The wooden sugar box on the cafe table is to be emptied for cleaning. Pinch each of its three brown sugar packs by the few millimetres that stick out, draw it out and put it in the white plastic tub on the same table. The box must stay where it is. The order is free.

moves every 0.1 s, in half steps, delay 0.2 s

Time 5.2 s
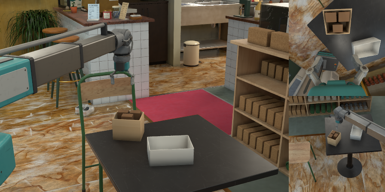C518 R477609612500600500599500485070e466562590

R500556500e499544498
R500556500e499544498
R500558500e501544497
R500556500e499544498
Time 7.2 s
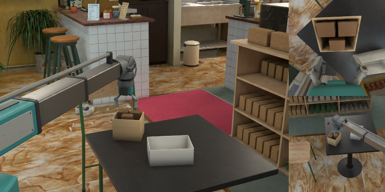C518 R480636621499600500599500484070e469587599

R500498500
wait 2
R500502500
R500510500e499512498
R500526500e499526498
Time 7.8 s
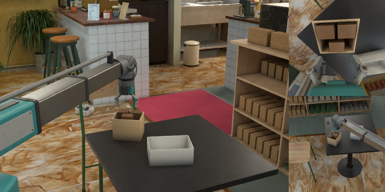C518 R480636621500600500599500484070e469587599

R500540500e499538498
R500544500e499544498
R500538500e499538498
R500522500e499524498
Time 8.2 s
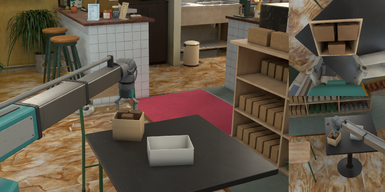C518 R480642622500600500599500484070e469594599

hold
hold
hold
hold
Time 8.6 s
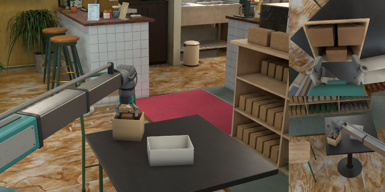C518 R480646622500600500599500484070e469597599

R501500502502500499461
R500500504
R500500504500500500500
hold
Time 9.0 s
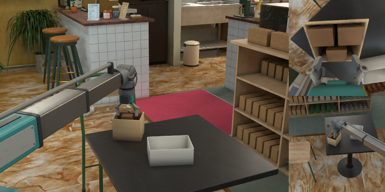C518 R480646622500600501599500484065e469597599

hold
hold
hold
R500500500500500500492
